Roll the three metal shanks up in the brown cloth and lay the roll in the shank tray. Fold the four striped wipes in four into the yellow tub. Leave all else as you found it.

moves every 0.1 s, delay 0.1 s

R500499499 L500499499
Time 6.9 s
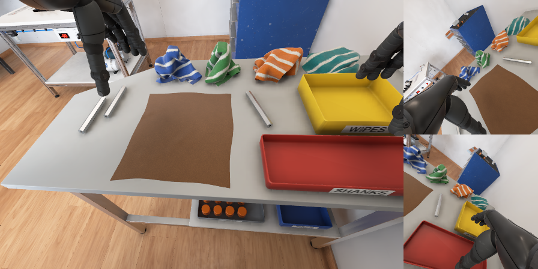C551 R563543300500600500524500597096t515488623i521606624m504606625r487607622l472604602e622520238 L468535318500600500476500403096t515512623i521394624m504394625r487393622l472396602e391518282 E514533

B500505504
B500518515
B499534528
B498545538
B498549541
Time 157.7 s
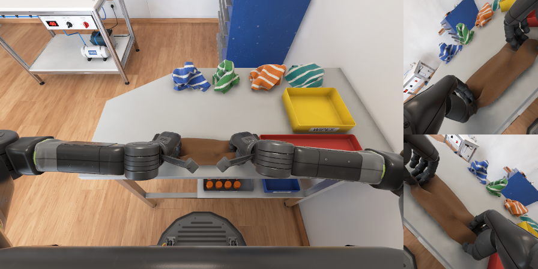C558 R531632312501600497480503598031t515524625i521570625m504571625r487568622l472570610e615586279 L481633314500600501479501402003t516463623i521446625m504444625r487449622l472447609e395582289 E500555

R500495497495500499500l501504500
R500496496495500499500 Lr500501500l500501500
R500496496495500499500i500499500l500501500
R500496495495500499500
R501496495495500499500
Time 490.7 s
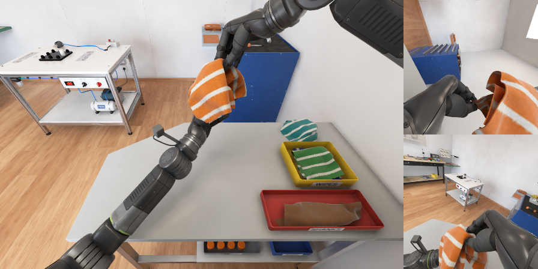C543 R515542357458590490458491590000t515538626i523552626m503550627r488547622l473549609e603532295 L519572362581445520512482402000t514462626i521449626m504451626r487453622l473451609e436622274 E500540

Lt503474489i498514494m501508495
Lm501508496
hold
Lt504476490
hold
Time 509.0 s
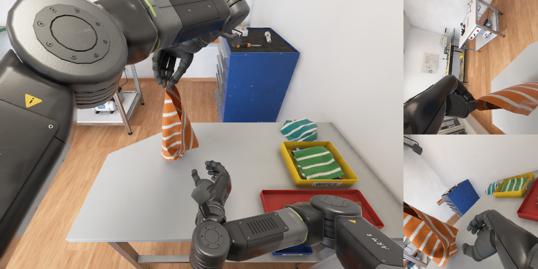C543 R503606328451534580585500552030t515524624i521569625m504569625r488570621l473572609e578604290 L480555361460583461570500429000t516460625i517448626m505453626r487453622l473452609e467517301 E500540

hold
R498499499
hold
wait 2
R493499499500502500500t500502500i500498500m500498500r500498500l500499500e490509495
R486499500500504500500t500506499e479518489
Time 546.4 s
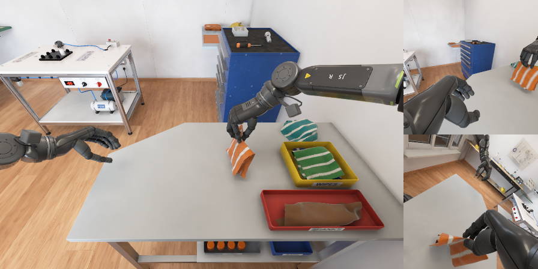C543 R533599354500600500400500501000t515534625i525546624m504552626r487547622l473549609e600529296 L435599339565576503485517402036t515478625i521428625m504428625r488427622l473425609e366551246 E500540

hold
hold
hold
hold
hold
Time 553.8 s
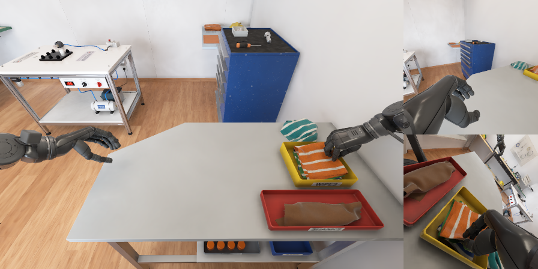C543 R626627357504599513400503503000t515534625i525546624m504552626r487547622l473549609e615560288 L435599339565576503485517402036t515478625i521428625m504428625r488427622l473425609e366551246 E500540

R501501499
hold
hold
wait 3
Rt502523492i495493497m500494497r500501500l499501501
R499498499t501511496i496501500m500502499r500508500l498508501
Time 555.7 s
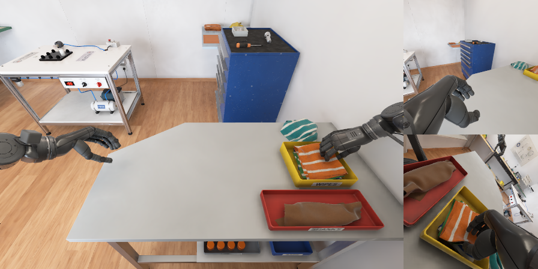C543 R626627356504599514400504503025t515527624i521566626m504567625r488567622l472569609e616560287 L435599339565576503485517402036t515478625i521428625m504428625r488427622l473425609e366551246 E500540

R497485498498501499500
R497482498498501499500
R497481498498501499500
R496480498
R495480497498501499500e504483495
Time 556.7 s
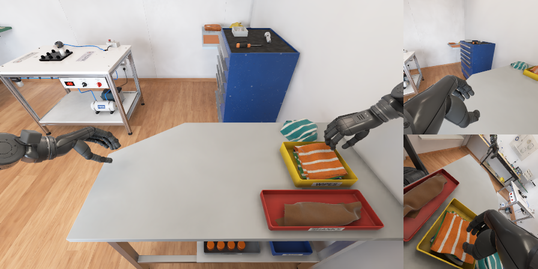C543 R622610355507599507400507507024t515527624i521566626m504567625r488567622l472569609e621546282 L435599339565576503485517403036t515478625i521428625m504428625r488427622l473425609e366551246 E500540

hold
hold
hold
R499496501500503501500t500495500i500505500m500505501r500505500l500505500
R498493503499506501500t500490500i500511500m500510501r500511500l500511500
R497491505498510502500t500485500i500515499m500515500r500515500l501512500
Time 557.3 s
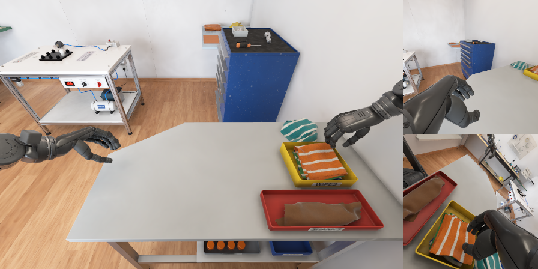C543 R620608354507600506401506509026t515526624i521567626m504568625r488568622l472570609e621545281 L435599339565576503485517402036t515478625i521428625m504428625r488427622l473425609e366551246 E500540

R496490507498513503500t500487500i500512500m500512500r500512500l500512500
R496489510499515504500t500492500i500507500
R496489511499516505500
R496489512500518505500
R496490513500519505500
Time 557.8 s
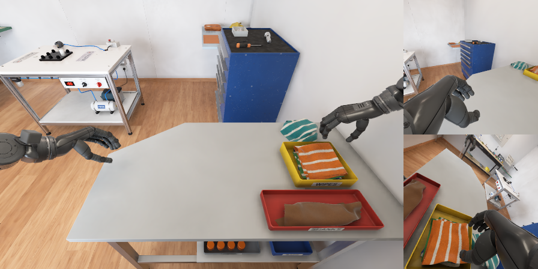C543 R618603359501600502406500534058t515510625i521583626m504583626r488584622l472586609e621544281 L435599339565576503485517403036t515478625i521428625m504428625r488427622l473425609e366551246 E500540

R498492512501519505500
R498494513501518504500
R499495513502518504500
R500497514503518503500
R501500514503518503500
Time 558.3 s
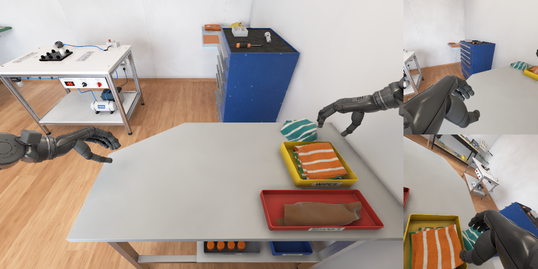C543 R617600366494600504423493563058t515510625i521583626m504583626r488584622l472586609e623543279 L435599339565576503485517402036t515478625i521428625m504428625r488427622l473425609e366551246 E500540

R501501516503518503500
R502503517503519503500
R502504519504520502500
R502505519504520502500
R502505520504519502500
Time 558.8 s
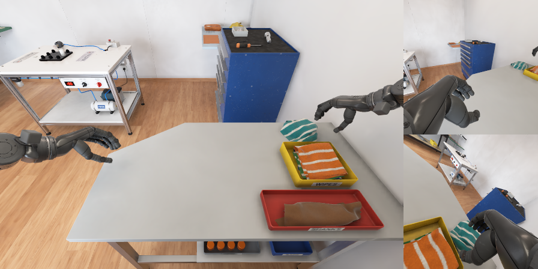C543 R618601376492599512448486584058t515510625i521583626m504583626r488584622l472586609e624543277 L435599339565576503485517402036t515478625i521428625m504428625r488427622l473425609e366551246 E500540

R503506519504518501500
R503507519504518501500
R503509519504517501500
R504512519504516501500
R505518519504516500500
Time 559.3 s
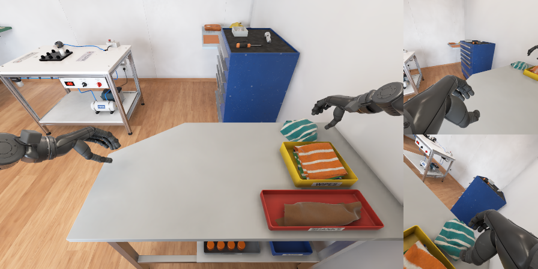C543 R620606386494598520477479595058t515510625i521583626m504583626r488584622l472586609e622542280 L435599339565576503485517403036t515478625i521428625m504428625r488427622l473425609e366551246 E500540

R507523519504517500500
R507527519504515500500
R506529517504513500500
R505527514503509499500
R503523511
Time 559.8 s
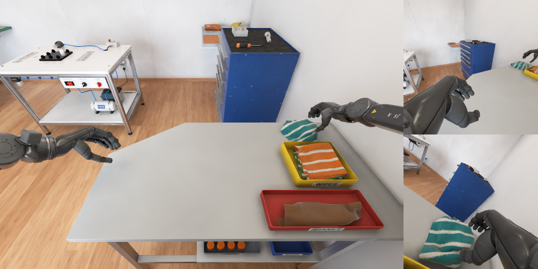C543 R623617395499596526500474596058t515510625i521583626m504583626r488584622l472586609e615547288 L435599339565576503485517402036t515478625i521428625m504428625r488427622l473425609e366551246 E500540

R501520508
R501519505500501500500
R500518504
R500516504
R499515504
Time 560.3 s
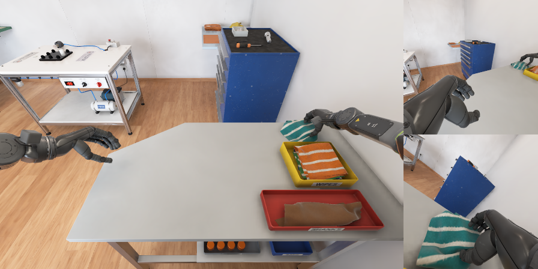C543 R624629400501596527504473596058t515510625i521583626m504583626r488584622l472586609e609559293 L435599339565576503485517403036t515478625i521428625m504428625r488427622l473425609e366551246 E500540

R500513503
R501510501
R501507500
hold
hold
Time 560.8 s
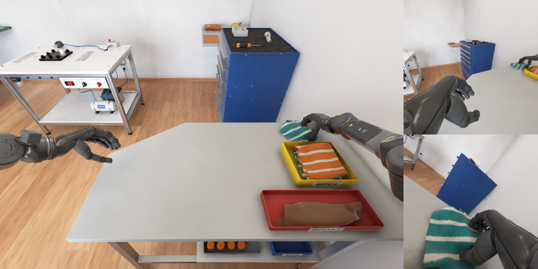C543 R624635401501596527504473596058t515510625i521583626m504583626r488584622l472586609e605567295 L435599339565576503485517403036t515478625i521428625m504428625r488427622l473425609e366551246 E500540

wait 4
R500499499t500507500i500495500m500495500r500495500l500495500
R500500499
Rm500495500r500495500
R500501498t500504500i500495500m500494500r500495500l500496500
Rt500504500i500494500m500494500r500494500l500496500
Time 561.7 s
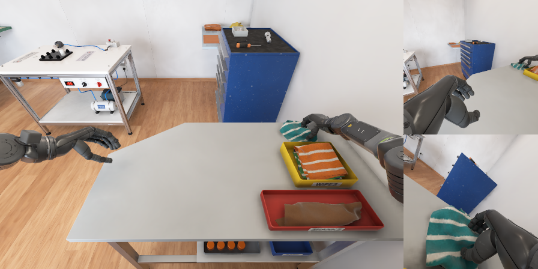C543 R624636401501596527504473596048t515516625i521579626m504579626r488579622l472581609e604568295 L435599339565576503485517402036t515478625i521428625m504428625r488427622l473425609e366551246 E500540

R500501498t500504500i500494500m500494500r500494500l500496500
R500501499t500504500i500494500m500494500r500494500l500496500
R500501498t500504500i500494500m500494500r500494500l500495500
R500501498t500505500i500493500m500494500r500494500l500495500
Rt500505500i500493500m500494500r500494500l500495500
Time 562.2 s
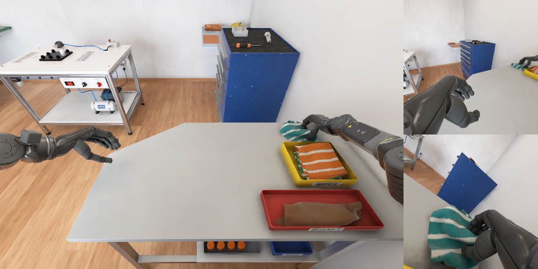C543 R624636401501596527504473596033t515522625i521570626m504569626r488570622l472574609e605568295 L435599339565576503485517403036t515478625i521428625m504428625r488427622l473425609e366551246 E500540

R500502499t500505500i500493500m500494500r500494500l500495500
R500502499t500505500i500493500m500494500r500494499l501494500
R500502498t500505500i500492500m500494500r500494499l501494500
R500502498t500505500i500492499m500494499r500494500l500494500
R500503498t500505500i500491499m500494499l500495500
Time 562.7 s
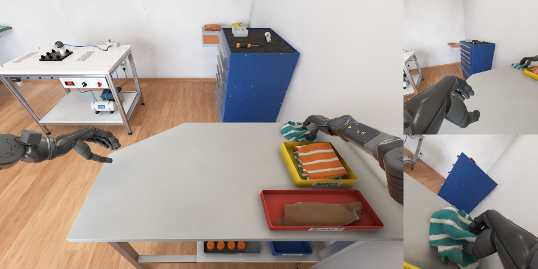C543 R624637401501596527505473596016t515529625i521561626m504560626r488560621l473566609e605569295 L435599339565576503485517403036t515478625i521428625m504428625r488427622l473425609e366551246 E500540

Rt500506500i500492499m500494500r500495500l500495500
Rt500506500i500493499m500495500r500494500l500494500
Rt500507499i499492498m500494499l500494500
Rt500503499m500493499r500495500l500494500
Rt500505499i499495499m500497499r500495500l500494500
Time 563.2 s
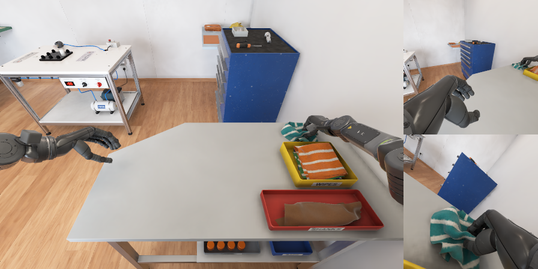C543 R624637401501596528505472596006t515533626i522552626m504555626r488552622l472557610e605569295 L435599339565576503485517403036t515478625i521428625m504428625r488427622l473425609e366551246 E500540

Rt501514497i499494498m501496498l500494500
Rt502522493i499490496m501494496
Rt502528490i499487495m501492496
hold
Rt502527490
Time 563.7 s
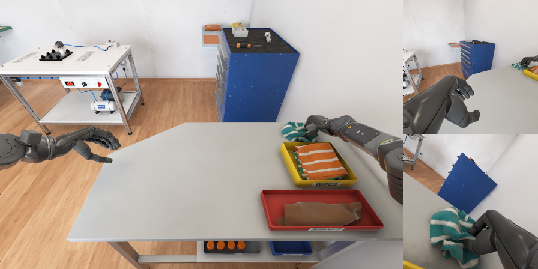C543 R624637401501596528505472596003t516534625i521550625m504554626r487548623l472549610e605569295 L435599339565576503485517403036t515478625i521428625m504428625r488427622l473425609e366551246 E500540

hold
hold
R500496497502500500500
R500488496504501500500m500491497 L501499500500500499500
R500478495506502500500 L502498500499500499500
R498469495507502500500t502527490i497487495m501491496 L502498499499500498500
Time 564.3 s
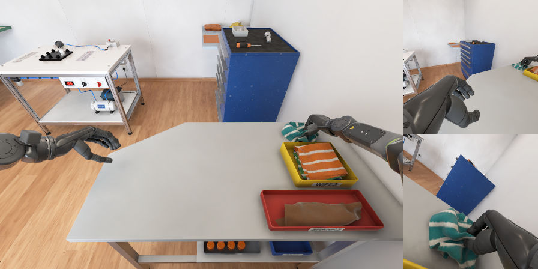C543 R624635400502595530505470595002t516534625i523549625m504553626r487548623l472549610e608566293 L435599339565576503485517403036t515478625i521428625m504428625r488427622l473425609e366551246 E500540

R497463494508502500500t502528489 L502499499499500498500
R496461494508502499500 L502500499499500498500
R496461494507502499500 L503499500499500498500
R496460495506501500500e508469489 L503499500499501497500
R496461496505501500500e509476488 L504499500499501497500
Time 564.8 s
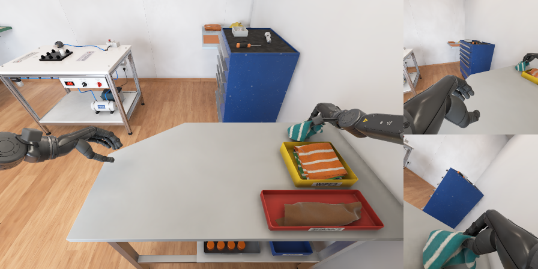C543 R622618399504590543508457590001t516534626i526548625m504553627r487548623l472549610e615547288 L436599339568573502486515402036t515478625i521428625m504428625r488427622l473425609e366551247 E500540

R495462497504500500500 L504499500499500497500
R492463497502499500500 L505498500500500496500
R489462498502498500500 L504498500499500496500
R485461498502497500500 L505498500499500495500
R482461498501497501500 L506498501499500494500
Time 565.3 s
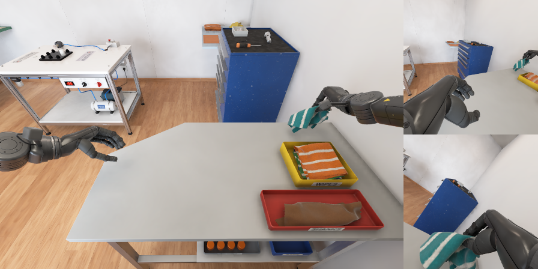C543 R618597398504587549507451587001t516534626i526548625m504553627r487548623l472549610e618534283 L439599340573569500486514402036t515478625i521428625m504428625r488427622l473425609e366552249 E500540

R480461498501496501500 L507498500499501493500
R478462499501496501500 L507497500499501493500
R477465498501496501500 L507497500499500494500
R476468498500495502500 L507498500499500494500
R476471497500495502500 L507498500499500494500
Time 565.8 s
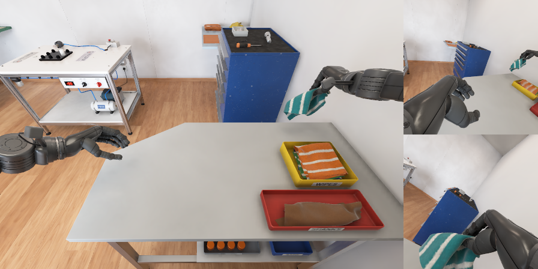C543 R607578397499586550503450586001t516534626i526548625m504553627r487548623l472549610e618525279 L443598340580560498487514402036t515478625i521428625m504428625r488427622l473425609e367553251 E500540

R475472497500495502500 L507498500499500494500
R473474496499496501500e495487497 L507497501499500494500
R470474495498496502500e496490497 L507498500499500494500e502509503
R467476493497495502500e499495497 L507497500499501494500e501510502
R466477491497494502500e502500498 L507498499499501495500e501510502
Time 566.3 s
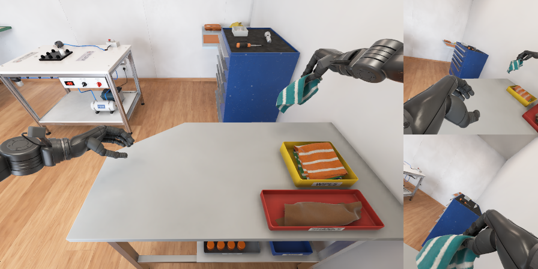C543 R595566396493587549498451587001t516534626i526548625m504553627r487548623l472549610e615518277 L446597341586552496488513402036t515478625i521428625m504428625r488427622l473425609e367555252 E500540

R465478490497494503500e503503499 L508497500499501495500e501510502
R465479490497495503500e502505502 L508497500499500495500e501512502
R464480490496495503500e501507504 L508497500499500494500e501513501
R464481489496494503500e498503505 L507497500499500494500e502513501
R464483488496494503500e494497505 L507498500499500494500e503513502
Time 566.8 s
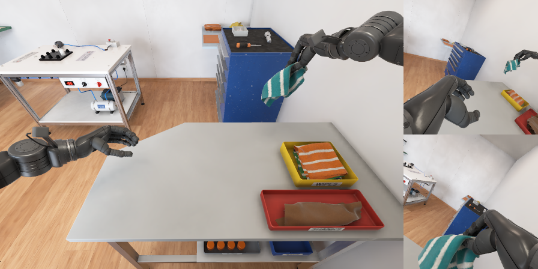C543 R574555391484590541491457590001t516534626i526548625m504553627r487548623l472549610e616520277 L450595341590542494488512401036t515478625i521428625m504428625r488427622l473425609e368561254 E500540

R465485488496494503500 L507498500499500494500e503513503
R467487488495494503500 L508498500499501495500e503513503
R468488488495494503500 L507497500499500495500e503513501
R468490486495494503500 L508497500499500494500e503514501
R467491483494493503500 L508498499499500494500e504515502
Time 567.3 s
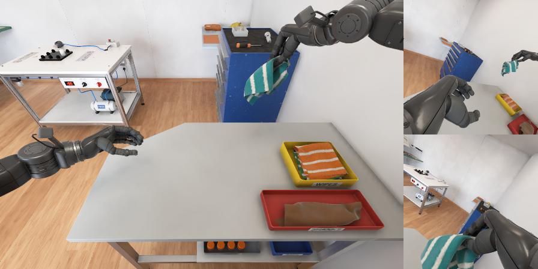C543 R556549386476592532484464592001t516534626i526547625m504553627r487548622l472549610e613517280 L454595342594533493489511401036t515478625i521428625m504428625r488427622l473425609e369568254 E500540

R467492480493493504500 L508498499499501493500e504515502
R466490479493492504500 L508497500499501493500e504514501
R466492478492492504500 L508498500499500493500e505516501
R466492477492492504500 L509498500499500493500e505516501
R467493476492493504500r500499499 L509499500498500494500e506516501
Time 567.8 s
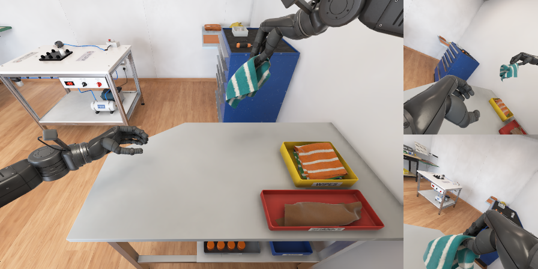C543 R538545375466593516474474593001t516534626i525547625m504553626r487548622l472549610e609515282 L458593342597521492489510401036t515478625i521428625m504428625r488427622l473425609e372575255 E500540

R468493475492493504500 L508498500498500494500e506515501
R470494476491493503500 L507498499499500494500e506515500
R472495477492493503500 L507498499499500494500e505513501
R475495479493494503500 L507498500499500495500e505513501
R479497481493495502500 L506498500499500495500e505512501
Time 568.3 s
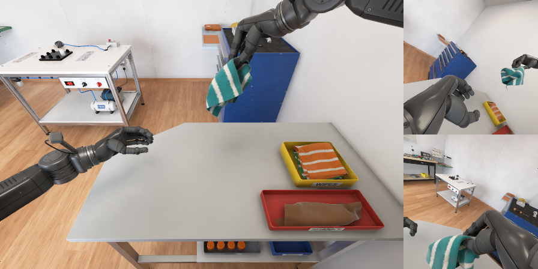C543 R522542363460592499464485592001t516534626i525547625m504553626r487548622l472549610e605513284 L462593342599511491490509401036t515478625i521428625m504428625r488427622l473425609e374583255 E500540

R483497484494496502500 L505498499499500496500e505510500
R487498487496497502500 L504498499499500497500e504508499
R493499492497498501500
hold
L501499499
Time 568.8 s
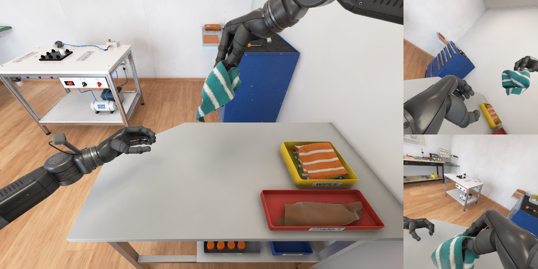C543 R515542357458590489459492591001t516534626i525547625m504552626r487548622l472549610e602512286 L464592343599505491491508401036t515478625i521428625m504428625r488427622l473425609e376587255 E500540

hold
hold
hold
hold
R502499498
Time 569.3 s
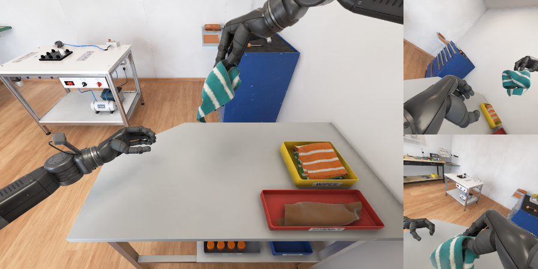C543 R515542357458590489459492591001t516534626i525547625m504552626r487548622l472549610e602512286 L464592343599505491491508401036t515478625i521428625m504428625r488427622l473425609e376587255 E500540

hold
hold
hold
hold
hold
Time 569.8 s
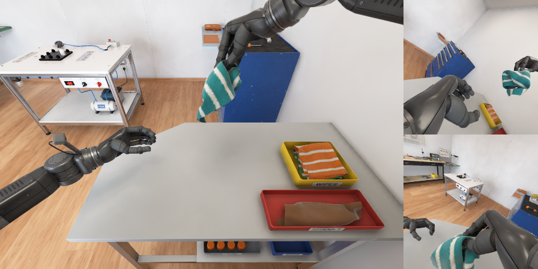C543 R515542357458590489459492591001t516534626i525547625m504552626r487548622l472549610e602512286 L464592343599505491491508401036t515478625i521428625m504428625r488427622l473425609e376587255 E500540

hold
hold
hold
hold
hold
